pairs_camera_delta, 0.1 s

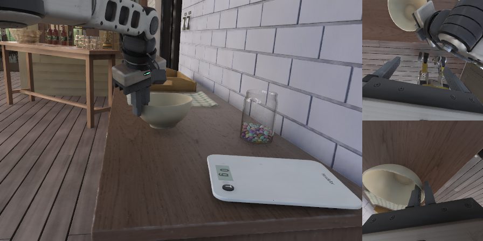R -95 -28 708, -7 78 63, -71 40 -58, 10. L -173 -200 620, -6 96 26, 1 26 -96, 110. Camera 232, 6 -96 -26

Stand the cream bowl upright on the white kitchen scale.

R: position x=+17 y=-28 z=-26 rotation rx=+0.3 ry=+2.6 rz=+0.1 grip=-10 | L: position x=+0 y=+0 z=+0
